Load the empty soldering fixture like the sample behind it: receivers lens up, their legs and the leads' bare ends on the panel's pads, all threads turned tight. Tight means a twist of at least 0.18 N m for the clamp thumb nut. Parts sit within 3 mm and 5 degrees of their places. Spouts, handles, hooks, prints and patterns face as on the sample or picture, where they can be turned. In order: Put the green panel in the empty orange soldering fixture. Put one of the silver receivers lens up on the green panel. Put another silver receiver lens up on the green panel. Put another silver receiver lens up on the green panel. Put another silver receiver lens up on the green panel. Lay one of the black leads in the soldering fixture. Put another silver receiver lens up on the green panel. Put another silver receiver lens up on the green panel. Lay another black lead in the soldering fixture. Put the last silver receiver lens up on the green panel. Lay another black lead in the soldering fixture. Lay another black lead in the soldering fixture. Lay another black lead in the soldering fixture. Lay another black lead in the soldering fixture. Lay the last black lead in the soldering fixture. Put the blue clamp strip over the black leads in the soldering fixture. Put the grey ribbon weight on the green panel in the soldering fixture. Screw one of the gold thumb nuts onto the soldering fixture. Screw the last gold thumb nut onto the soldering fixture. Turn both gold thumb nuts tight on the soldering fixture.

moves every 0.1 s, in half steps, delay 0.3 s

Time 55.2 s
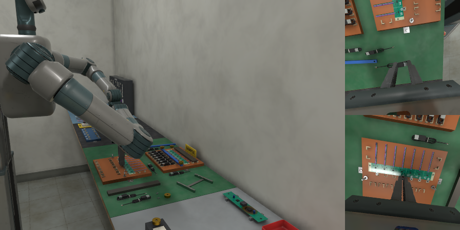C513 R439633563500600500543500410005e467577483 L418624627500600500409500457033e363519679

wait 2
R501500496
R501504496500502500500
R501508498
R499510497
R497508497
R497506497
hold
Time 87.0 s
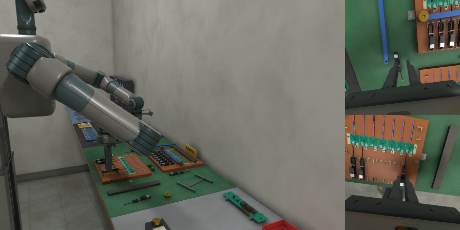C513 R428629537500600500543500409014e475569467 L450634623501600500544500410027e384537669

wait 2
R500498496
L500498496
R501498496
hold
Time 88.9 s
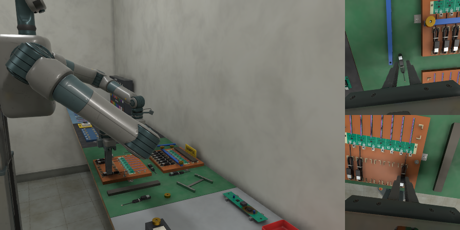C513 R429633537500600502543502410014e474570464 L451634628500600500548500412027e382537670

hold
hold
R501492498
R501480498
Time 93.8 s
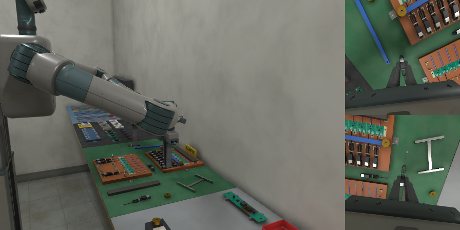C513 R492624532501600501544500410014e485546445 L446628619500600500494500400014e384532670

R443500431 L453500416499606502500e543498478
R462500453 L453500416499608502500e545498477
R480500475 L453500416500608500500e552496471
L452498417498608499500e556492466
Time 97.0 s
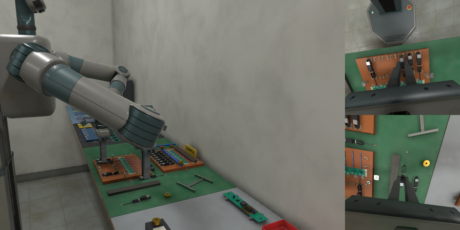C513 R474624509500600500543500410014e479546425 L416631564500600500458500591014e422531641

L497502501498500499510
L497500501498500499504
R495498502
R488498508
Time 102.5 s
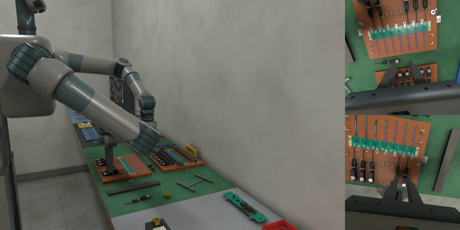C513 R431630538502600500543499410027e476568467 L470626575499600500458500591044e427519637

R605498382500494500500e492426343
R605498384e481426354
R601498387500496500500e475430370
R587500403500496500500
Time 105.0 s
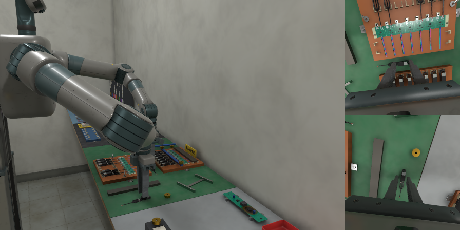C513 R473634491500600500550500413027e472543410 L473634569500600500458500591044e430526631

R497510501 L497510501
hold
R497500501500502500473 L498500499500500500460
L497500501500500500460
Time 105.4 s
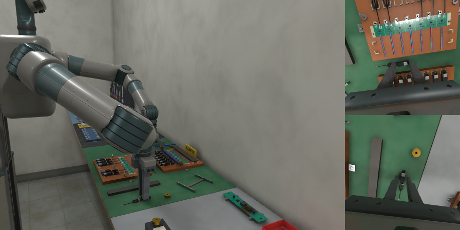C513 R474637491500600500549500413027e472544410 L473637570500600500458500591044e430528631

L497498501500500500465
hold
R497496501 L497496501
R497486501 L497486501
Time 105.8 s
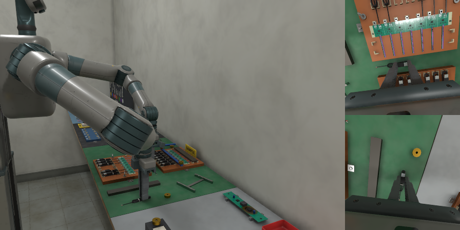C513 R473638491500600500549500413014e472545410 L473638570500600500458500591033e430528630

R497470501500498500500 L496472500501498498500
R497446501500494500500 L488458498501490498500e502470507
R497430501500488500500 L476452495500480500500
R499436504498472499500 L456464492500460500500
R499454508498454499500e517472511 L435480486499440502500
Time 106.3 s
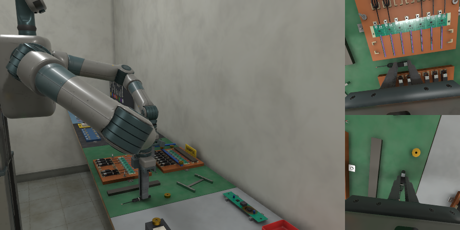C513 R474636491500600500549500413014e472544410 L473636570500600500458500591033e430527631

R497474514498432499500e519476518 L409494480499422502500e473540532
R498488516500416500500e520480521 L388498474499412502500e461564534
R497496518500408500500 L368500471500406500500e443602538
R498498521500404500500 L358498467500404500500e439610530
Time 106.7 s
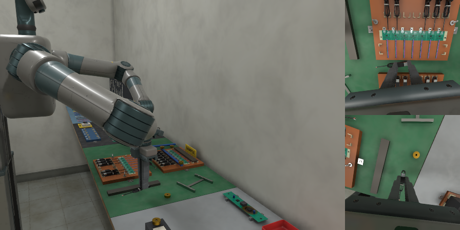C513 R474625492500600500562500421014e474539409 L467629568500600500439500579033e429523634

R498498523500402500500 L357498466500400500500e441606520
R498498523500400500500 L364498469500398500500
R497498525500398500500 L382500474500404500500
R499498525500398500500 L402500477500414500500
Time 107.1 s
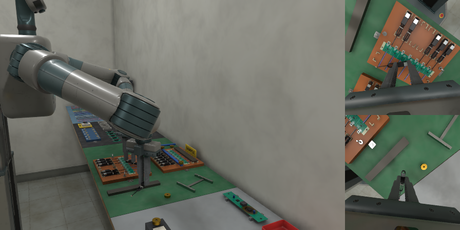C513 R474624495500600500593500464014e477535413 L445629563500600500406500535033e420538640

R500498523500398500500 L427500483500434500500
R499498525500398500500 L451498488500454500500
R498498523500398500500e521480536 L472498494500474500500
R497498525500398500500
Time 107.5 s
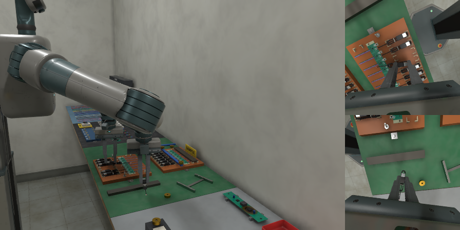C513 R473624499500600500597500526014e480533418 L424629558500600500403500478033e412553641

R498498523500398500500
R498498523500398500500
R498496523500398500500
R498498521500398500500e517478534
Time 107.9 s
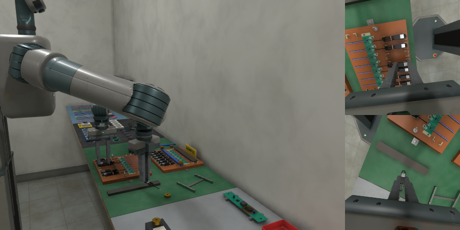C513 R474624503500600500563500578014e484530423 L417629556500600500409500457033e409559640

R499498519500406500500e517474534
R498498516500414500500e515476529 L497500501
R498498512500434500500e509486521
R495498507500454500500
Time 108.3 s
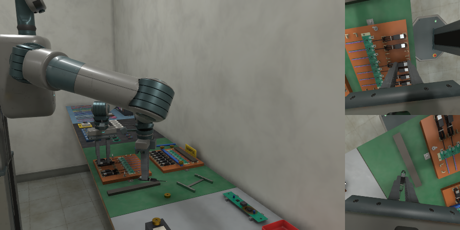C513 R474624507500600500505500600014e486527428 L417629556500600500410500457033e409559640

R497496503500476500500
hold
hold
hold
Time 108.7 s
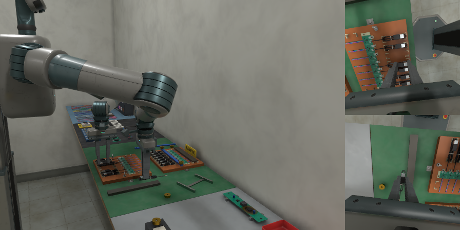C513 R474624509500600500462500592014e488524432 L417629556500600500410500457033e409559640

L498502499
L498506499
L498514499
R498498499500498500500 L497520501499500502500
L499518502
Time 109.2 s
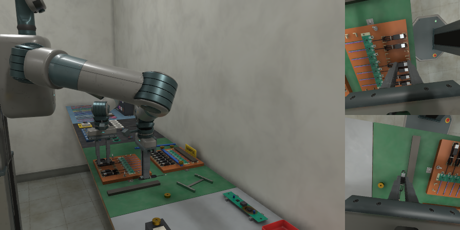C513 R474624509500600500458500591014e488524433 L417629556500600500410500457033e409559640

L500514500500500500500
hold
L498502499500500500510
L497500501500500500506
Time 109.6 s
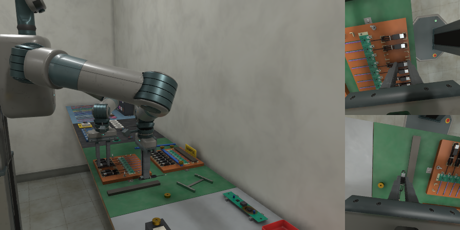C513 R474624509499600500457499590014e488524432 L417632556499600500409499458033e408560640

hold
hold
hold
hold
hold
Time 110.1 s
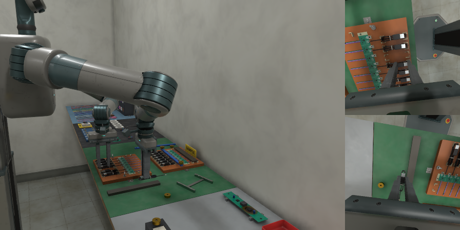C513 R474624509499600500457499590014e488524432 L418633556499600500409500458033e408561640

R497498501
L498496499
R495498502 L497488501
R491498507 L500480504500504500500
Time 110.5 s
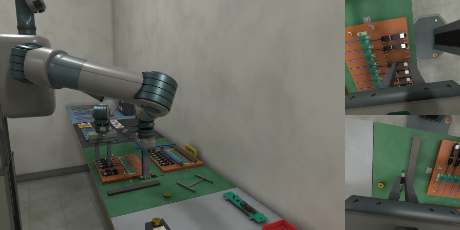C513 R474624509499600500457499590014e488524432 L418634556499600500409499458039e407561640

R476498517 L510480519500512500500
R458498531 L521486536500524500488
R433498551 L534492562500538500500
R411498571 L547496584500552500500e485426563
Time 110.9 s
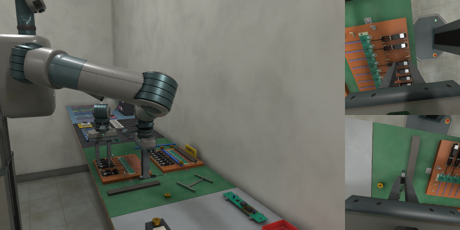C513 R473624510499600500457499590014e488524433 L418632557499600500409499459039e408560640

R390498586 L563498610500560500500e475412572
R378500595 L573498627500566500500e466410573
R371498601 L579498635500568500500e459418568
R371498601 L580498638499568497500e458424559
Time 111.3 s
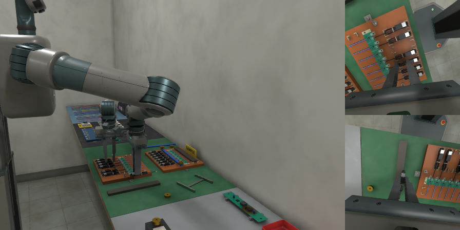C513 R461624519500600500457500590014e490528443 L425630568499600500402499482027e407551648

R378498595 L582498639499568497500
R389500584 L582496639501568498500
R410506568 L582496639500570500500
R431512551 L582496639500570500500
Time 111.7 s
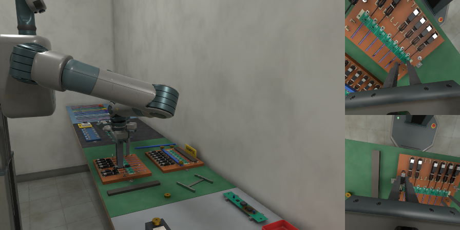C513 R439624537500600500457500590014e491536469 L439631592500600500403500523027e400536660

R458522531 L583498637501570498500
R477528515 L581498634501568498500
R490522505 L575498623501568498500
R496512499 L567498609501566498500
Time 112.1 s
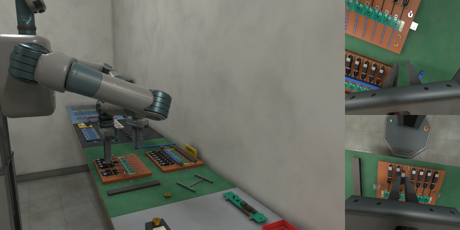C513 R424626549500600500457500590014e485544491 L454631617499600499421500561027e395527666

L554504587503556499500
L541512565503544499500
L524524539503528499500
L512528520501516498500
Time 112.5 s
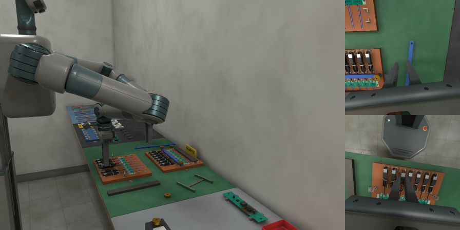C513 R422629551499600500457500590014e483547494 L467631639500600499451501587027e395525666

L502522505
hold
hold
L499498497
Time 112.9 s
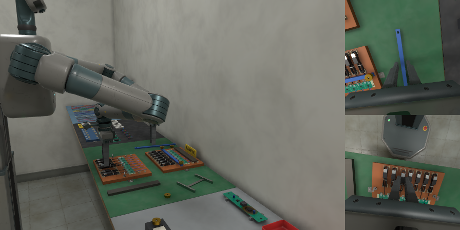C513 R422629551499600500457500590014e483547494 L471635647500600499467501594027e397527664

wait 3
R500498496 L500498496
R500500494 L500496494
hold
hold
L499498497
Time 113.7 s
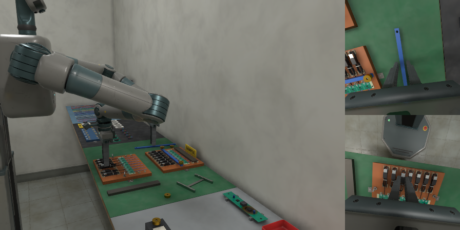C513 R422629551499600500457500590014e483547493 L472636647500600499467501594027e398528664

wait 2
R499502497499500497500 L499500497
R497506497497500497500 L498502499502500501500
R497514497495502496500 L498508499
R499518497 L498512499
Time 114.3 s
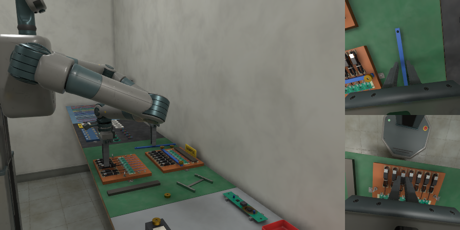C513 R422630550500600500457500590014e483547493 L472636646500600499467501594027e398528663

R499518497499500497500 L498512499
R499512497
L499502497
R498502499500500500510 L499498497500500500473
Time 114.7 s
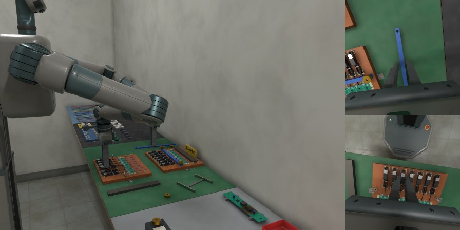C513 R422632550501600498458503591014e482549495 L472638646500600500467500594027e398529663

R498500499500500500504 L499498497
hold
hold
L499496497
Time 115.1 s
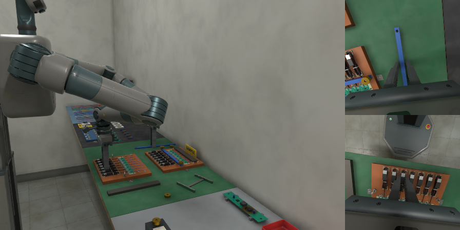C513 R422634550502600498458503591022e481550495 L472639646500600500467500594013e398530663

R500488496 L499484497
R503478493 L499468497e503480503
R516476480 L497442497501498498500
R533482464500500500526 L490426494502490501500
R558490439502500501500 L475430488500474500500
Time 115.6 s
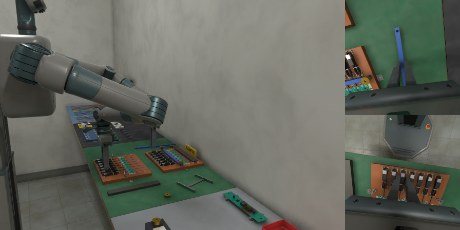C513 R422633550502600498458503591018e481550495 L472639646500600500467500594013e398530663

R579496417 L460446482499458502500
R596500400502498501500e539450354 L437470476499436502500
R606498391502498501500 L418484468500420500500
R607498389502498501500 L397496461500410500500
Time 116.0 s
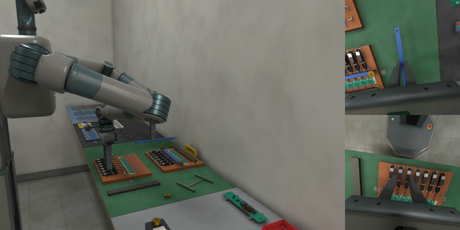C513 R429630543502600498458502590044e487544482 L469627646500600500458500591013e394521667

R601498393501498503500 L382498455500406500500
R586504409 L375498452497404501500
R570510430 L373498451497404501500e425506527
R542522456500500500500 L379498453497404501500e427508523
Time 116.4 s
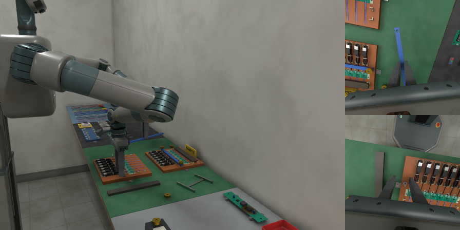C513 R448630524501600500456501590044e491535454 L455624640500600501421500561013e382520673

R523528474 L388500457499406502500e433512519
R509522488 L405500463499412502500e443512515
L423500471500422500500
L446498479500442500500
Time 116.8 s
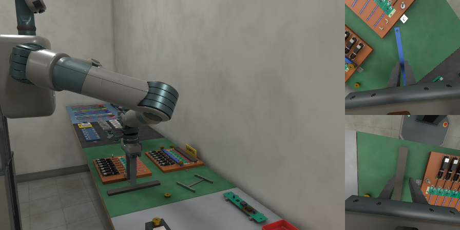C513 R459632513500600500456500590044e489532441 L435624633500600500401500514013e372521677

R498500499 L465498486500460500500
L481498493
hold
L497498497500498500500
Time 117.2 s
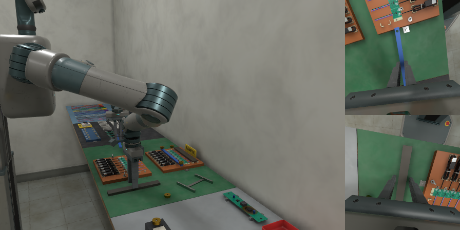C513 R460635512500600500456500590044e489533440 L421624627500600500406500466013e362523679

hold
hold
R498502499
R498506499
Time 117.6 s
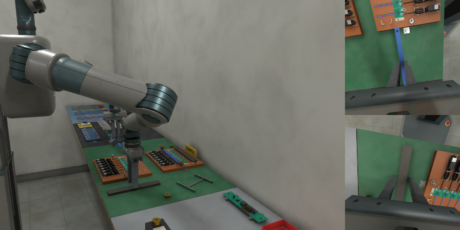C513 R460635512500600500456500590044e489533440 L418624627500600500409500458013e360524679

R498514499
R499518497
R499518497
R499512497
R498506499
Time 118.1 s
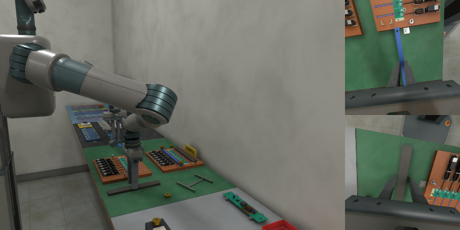C513 R460636512500600500456500590044e489534440 L418624626500600500409500458013e360524679

R498502499500500500460
R498500499500500500460
R499500497500500500470
hold
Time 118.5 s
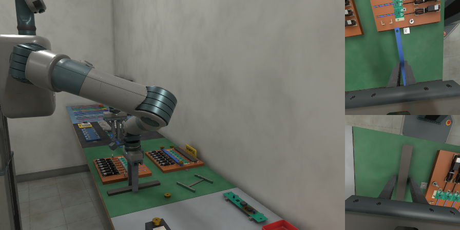C513 R460639512500600500456500590044e488536441 L418624626500600500409500458013e360524679

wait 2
R498498499
R498486499
R498470499
R499446504502504501500
R498430510503510499500e510458502
R496434526501524498500
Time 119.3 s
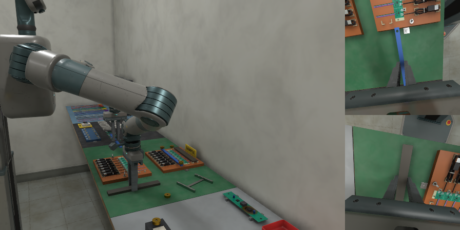C513 R460639512500600500456500590030e488536441 L419624627500600500409500458013e360524679

R492454542500540500500
R490474565500556500500
R489488584500570500500
R486494604500576500500
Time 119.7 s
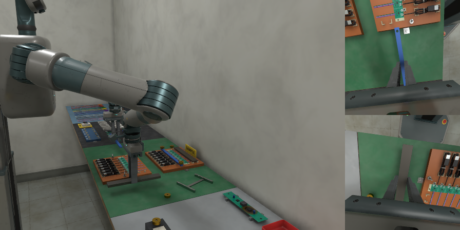C513 R460629514500600500462500592030e490530441 L418624626500600500409500458013e360524679

R485496616501580498500
R482494624501580498500
R484494627503580499500
R484494627503580499500e481536611
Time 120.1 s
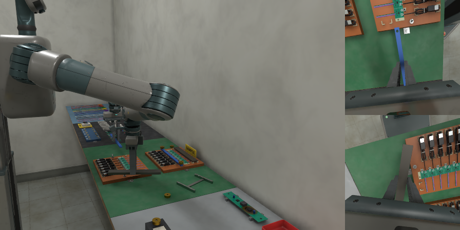C513 R458627528500600499501501600030e491535454 L419624626500600500409500458013e360524679

R484494620503580499500e475532608
R486494608503578499500e473528599
R486496593503574499500e472528584
R489502573502564501500e475526565
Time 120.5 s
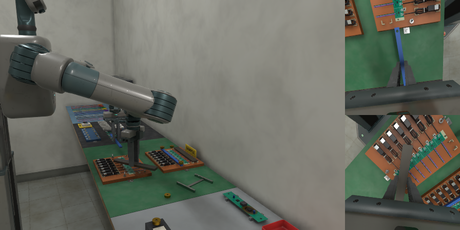C513 R455627553500600499554501584030e487544479 L418624627500600500409500458013e360524679

R492508555502552501500
R497518531500534500500
R499522515501518498500
R499518504
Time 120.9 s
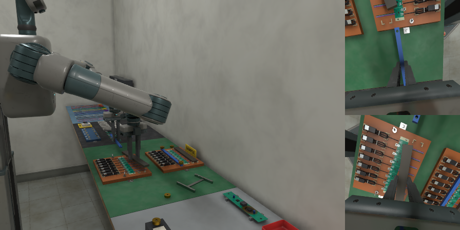C513 R453627570499600500585501553030e483549492 L418624627500600500409500458013e360524679

hold
hold
hold
R499496497502500501500
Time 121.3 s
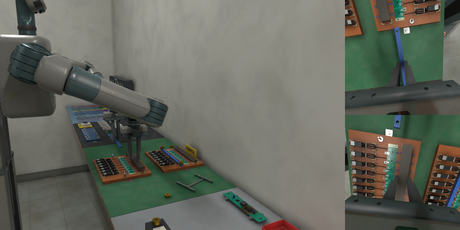C513 R453631573500600500591500542030e481551494 L418624627500600500409500458013e360524679

R499500497
R499506497502500501500
R499510497502500501500
R499510497
R499508497
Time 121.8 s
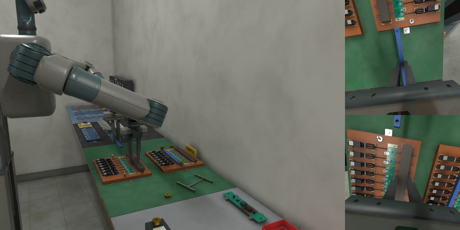C513 R453632573500600501591500542030e481552493 L418624627500600500409500458013e360524679

hold
R499504497502500501510
R499502497504500501508
R499502497
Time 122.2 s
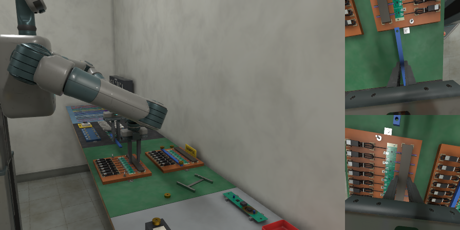C513 R453635573499600501591500542030e480553493 L418624627500600500409500458013e360524679

hold
hold
hold
R499496497
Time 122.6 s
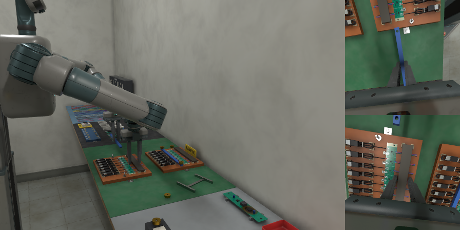C513 R453635573499600501591500543038e480554492 L418624627500600500409500458013e360524679

R499486497 L500498496
R500474494500498500500 L502498488
R506470483500490500500 L506496468
R516474470500478500500 L513496443
R530484445500460500500 L522496410
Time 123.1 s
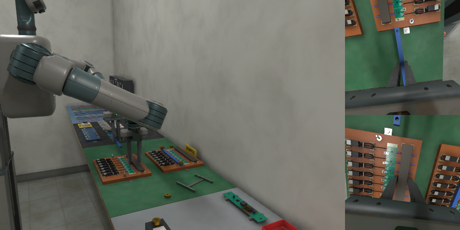C513 R453634573499600502590500543038e481553492 L419624626500600500409500458013e361524679

R543492422498444499500 L529498380e609530461
R557498396498432499500 L533498358e628540444
R568498378500424500500 L537498347e639544429
R574498363500420500500 L538498341e642544415
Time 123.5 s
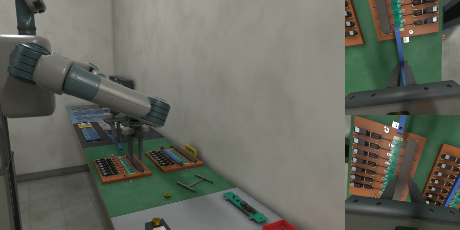C513 R456630567499600502582500557038e483550488 L421624616500600500409500458013e368526677

R578496359500418500500 L538498341e641540402
R579498357498418499500 L536498345
R579498357498420499500 L534498355
R578498359498420499500 L528500378
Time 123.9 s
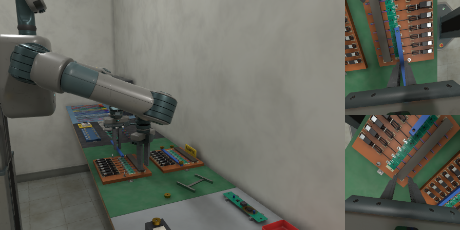C513 R471630542499600501542500591038e490540462 L429624585500600500409500458013e398535661

R577498360498420499500 L520504403
R573498372501420498500e481454394 L513514439
R564498383501422498500 L506522468
R550500408501432498500 L500520489
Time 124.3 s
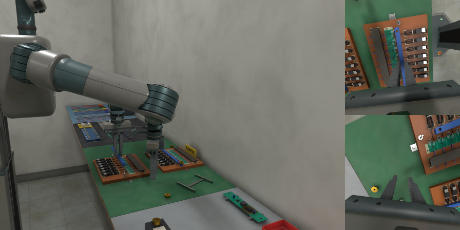C513 R483630520499600500500500600038e490533444 L434625564500600500409500458013e413541647

R537506431498446499500
R523516457498464499500
R513524477498480499500
R504520491
